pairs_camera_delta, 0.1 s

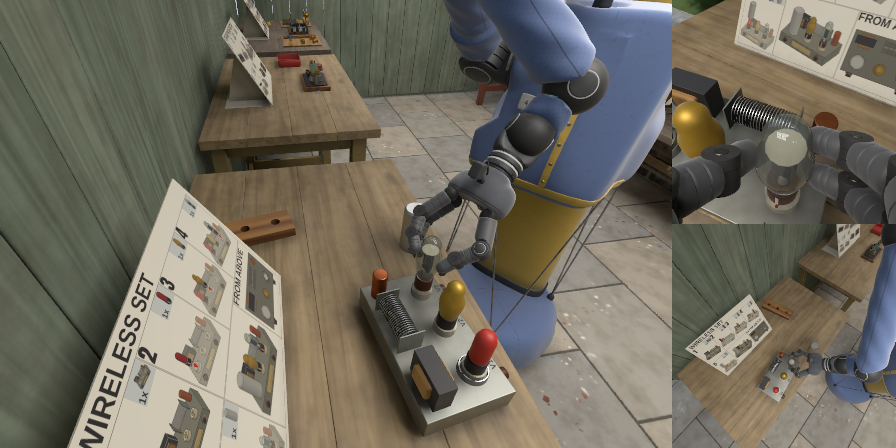R 166 52 606, -62 78 1, -60 -49 63, 35, tips 0 -30 176, 15 26 177, -15 29 178. Base. Camera 568, 0 -78 -63

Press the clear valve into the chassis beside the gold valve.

position x=+0 y=+4 z=+3 grip=-15 thumb thumb_x=+0 thumb_y=+20 thumb_z=-7 index index_x=+0 index_y=-15 index_z=-5 middle middle_x=+0 middle_y=-18 middle_z=-5 | base forward=+0 left=+0 turn_left=+0.0
